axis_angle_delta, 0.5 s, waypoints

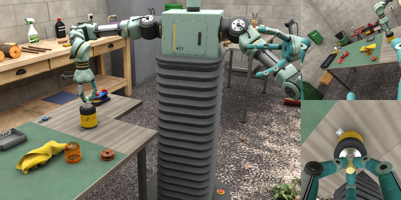R 357 -431 146, 0 0 -100, -100 -5 0, 13, tips 0 -14 146, 11 5 146, -14 9 145. L 459 302 441, 28 -96 -7, -96 -28 -6, 142, tips 0 82 147, 71 -41 147, -71 -41 147. Base. Camera 1475 283 661, -87 -31 -38, -32 95 -2

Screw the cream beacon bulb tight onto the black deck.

right position: -0.1 0.2 -0.1; rotation: -0.01 0.00 -1.00 72.8; gripper: 0.0; thumb: 0.1 1.2 -0.6; index: -1.5 -0.7 -0.9; middle: 1.2 -0.9 -0.6
left position: 0.0 0.0 0.0
base: 0.0 0.0 0.0
